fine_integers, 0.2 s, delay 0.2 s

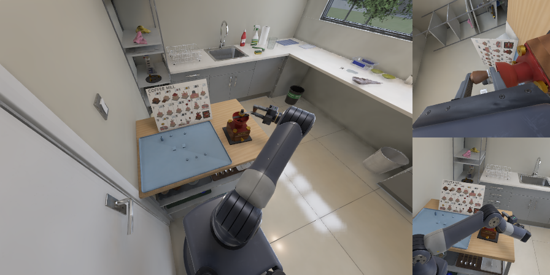R 530 -406 209, 80 60 2, 0 4 -100, 41. Base. Camera 12 122 748, 60 -24 -76, -38 -93 0
52977,-40641,20856,-14105,7352,-7051,4058,0,0,0

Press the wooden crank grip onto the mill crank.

52767,-40599,20865,-14019,7489,-7315,2515,0,8,4
